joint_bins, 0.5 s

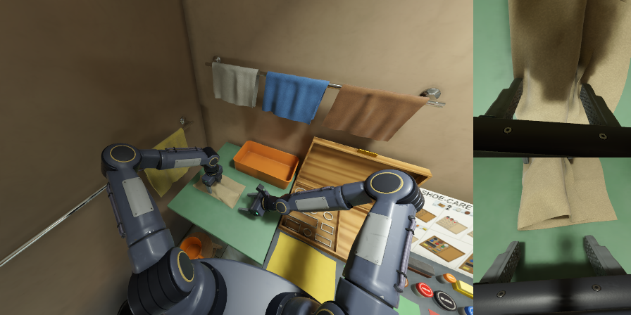R joints 9 64 26 111 -46 -8 -31, 443 80 27, 20 74 -64, 96 -26 0, 80. L joints 40 55 48 96 -70 63 -66, 494 262 28, 1 0 -100, 96 -26 1, 72. Torso joints 580. Base. Head 15 45. Camera 52 22 736, 68 18 -71, 26 -97 0

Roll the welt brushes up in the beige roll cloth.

128 128 128 128 128 128 128 186 128 126 129 129 129 129 128 177 128 128 128 128 128 128
